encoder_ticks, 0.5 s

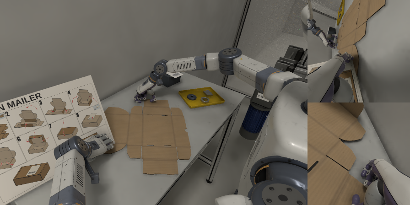R joints 84 42 -104 60 106 -46 -22, 680 -314 0, -14 -10 -99, 82 55 -17, 28, tips 16 17 107, 16 77 106, 6 43 74, -10 41 66, -22 39 59. L joints 71 42 -85 83 105 -42 -82, 627 129 11, 45 -8 -89, 17 99 0, 96, tips 15 36 106, 21 -129 107, 4 -130 108, -13 -131 104, -31 -125 83. Torso joints 688. Base. Camera 171 491 675, 41 -71 -57, -84 -54 7
3005,2525,862,2728,3250,1520,1801,28,16,17,107,16,77,106,6,43,74,-10,41,66,-22,39,59,2850,2526,1080,2990,3246,1565,1111,96,15,36,106,21,-129,107,4,-130,108,-13,-131,104,-31,-125,83,688,0,0,2048

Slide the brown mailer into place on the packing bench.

3006,2554,858,2763,3238,1524,1810,28,16,16,106,16,77,108,6,44,75,-10,41,66,-21,39,59,2851,2525,1080,2988,3246,1565,1111,96,14,36,106,22,-129,108,4,-130,108,-13,-131,105,-30,-125,84,688,0,0,2048
